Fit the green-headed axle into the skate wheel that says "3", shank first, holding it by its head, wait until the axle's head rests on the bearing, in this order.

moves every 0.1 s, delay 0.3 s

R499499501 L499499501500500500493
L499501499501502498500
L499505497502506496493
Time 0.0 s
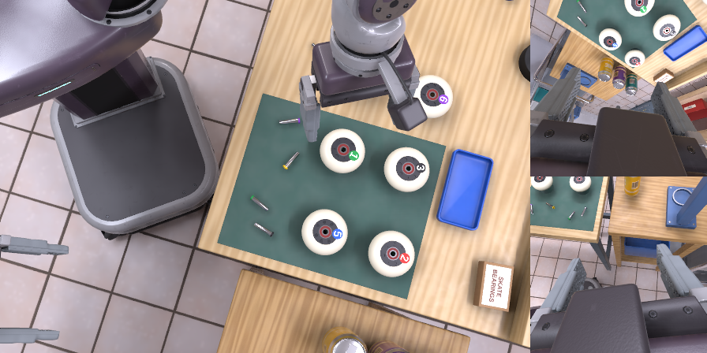C582 R434685238574567493499491400094e389576247 L527666290507594467597501523094e483556322

L498509494503510494500
L498512491505513492493
L497514489506514490500
L497516488506515490493
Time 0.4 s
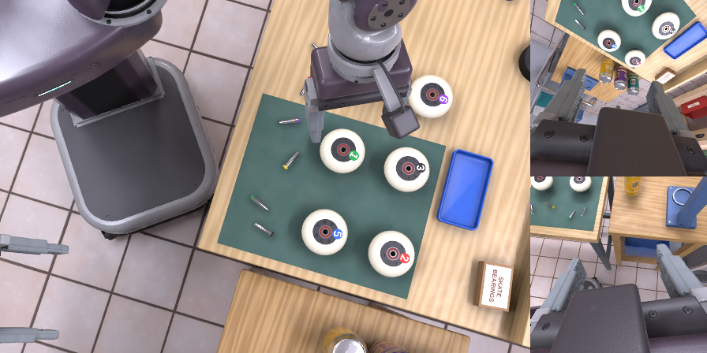C582 R434684238574567493499491400094e389576247 L527668288509595469599495515081e484557320

L496517488505515490500
L496517489505515490493
L496517489506515490500
L495517489506515490494
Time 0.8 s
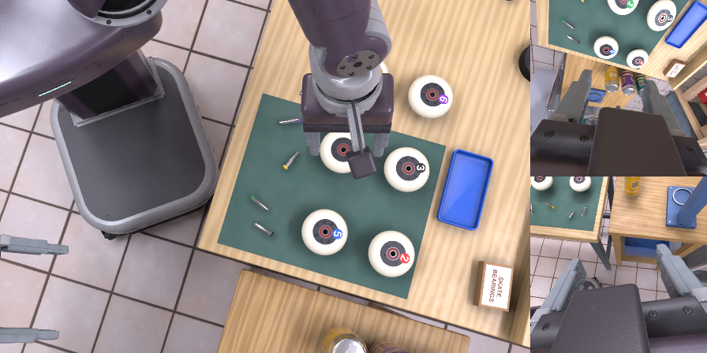C582 R434684238574567493499491400094e390576247 L526676283516596476598481491067e485561314

L494517489505515490500
L493516490505515490493
L493516490505515490500
L492517490505515490493
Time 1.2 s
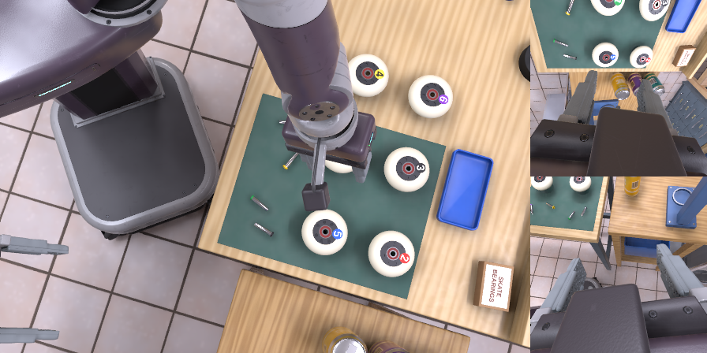C582 R434684238574567493499491400094e390576247 L524684278525595480590469468054e485567308

L491517491506515490500
L491517492506516490500
L491517492505516490500
L490517493505515490500
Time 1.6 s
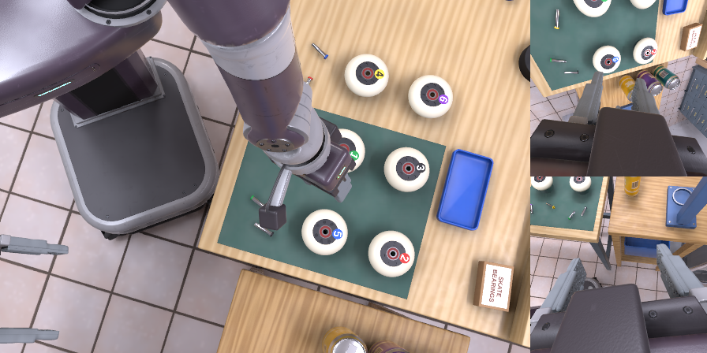C582 R434684238574567493499491400094e390576247 L521692273535592482574461446040e484574301

L488517494505515490500
L488516495505515490500
L488516496506515490500
L488517496506515490500
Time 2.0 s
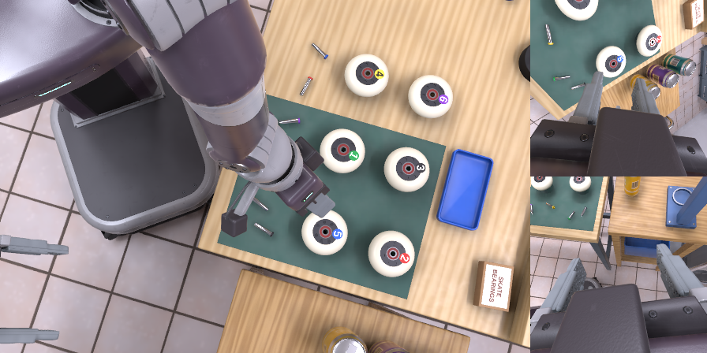C582 R434684238574567493499491400094e389576247 L517700269544588481553457427040e482582293

L487517498505515491500
L486516499505515491500
L485516501506515490500
L486516501506516490500
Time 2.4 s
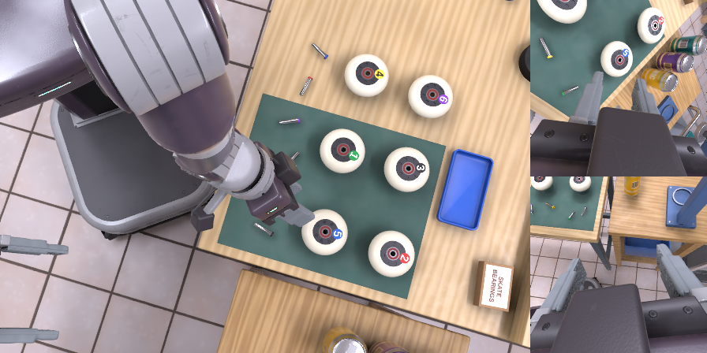C582 R434685238574567493499491400094e390576247 L512708267552583478529459414040e479591285

L486516502505516491500
L486516504505515491500
L486515505505515490500
L486515506506515490500
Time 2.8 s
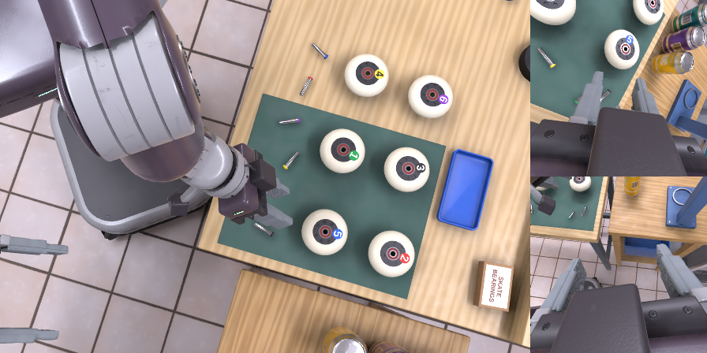C582 R434684238574567493499491400094e389576247 L506715267558577473503465406040e474602279

L486515508506515490500
L487515509506515491500
L488514509505515491500
L489513509505515491500
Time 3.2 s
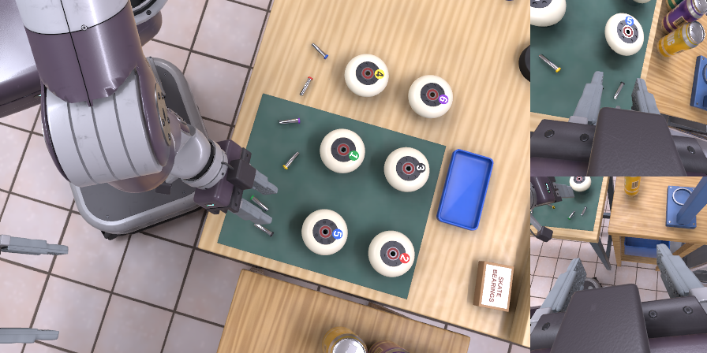C582 R434684238574567493499491400094e389576247 L500722269562571466477476406040e466614276

L491511508506516490500
L493508507506515490500
L495505505505513492500
L496504504504511494500
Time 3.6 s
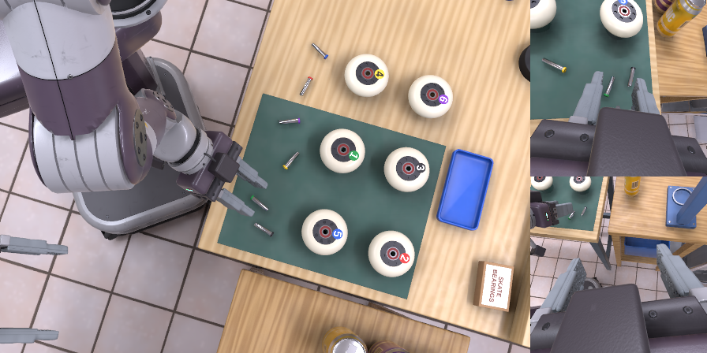C582 R434684238574567493499491400094e389576247 L496728272563565458453489412040e459626276

L498502502502507496500
hold
hold
L500499502500500500500
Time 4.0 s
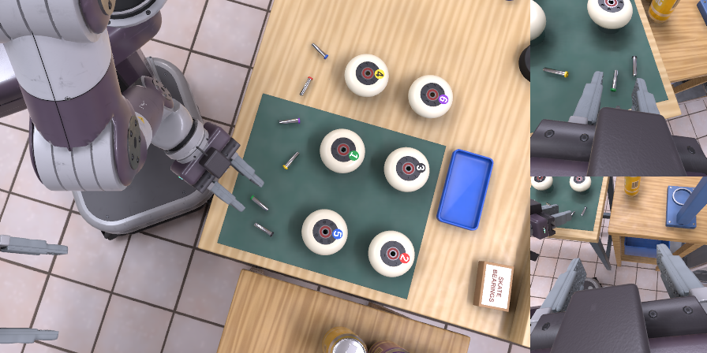C582 R434684238574567493499491400094e389576247 L494730274563562452439500421040e458631276

L499500502500500500479
L501503500
L504508498
L506513497
L505515498
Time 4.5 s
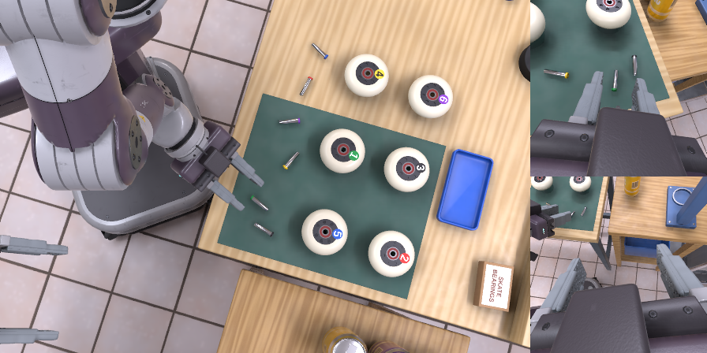C582 R434684238574567493499491400094e389576247 L494730274562561452439500421019e458632276

L503513499
L501509500
L500505501
hold
